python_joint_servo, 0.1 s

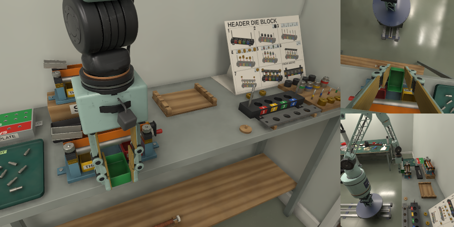R joints -15 36 126 0 17 15, 616 159 51, 1 0 -100, 0 100 0, 49. Torso joints 147. Base. Camera 235 219 472, 75 -36 -56, -42 -91 3
arm.servo_j([-0.265, 0.630, 2.205, 0.000, 0.297, 0.265])
arm.gripper.move(0.049)
torso.move(0.147)
base.move(0.000, 0.000, 0.000)

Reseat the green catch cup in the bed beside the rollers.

arm.servo_j([-0.248, 0.619, 2.238, 0.002, 0.293, 0.177])
arm.gripper.move(0.044)
